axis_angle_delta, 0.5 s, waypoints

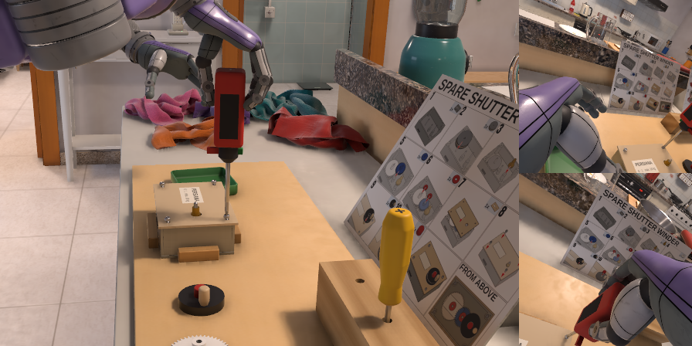R 549 -42 248, -3 0 -100, 99 -15 -3, 35, tips 15 20 124, 22 70 125, 4 71 125, -12 71 122. L 493 231 198, 0 -84 -54, -100 0 -1, 85, tips 15 3 125, 21 -97 125, 4 -97 126, -13 -97 122. Base. Camera 414 -905 445, 19 92 -33, 98 -19 3

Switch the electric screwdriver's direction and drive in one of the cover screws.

right position: 0.0 -0.1 -0.6; rotation: -0.49 0.87 0.04 0.5; gripper: 2.1; thumb: 0.2 4.3 -1.8; index: -0.2 -2.6 -0.9; middle: 0.0 -1.3 -0.4; ring: 0.0 -0.7 -0.2
left position: 0.1 0.1 0.0; gripper: 8.5; thumb: 0.0 -0.1 0.0; index: 0.0 0.0 0.0; middle: 0.0 0.0 0.0; ring: 0.0 0.0 0.0
base: 0.0 0.0 0.0
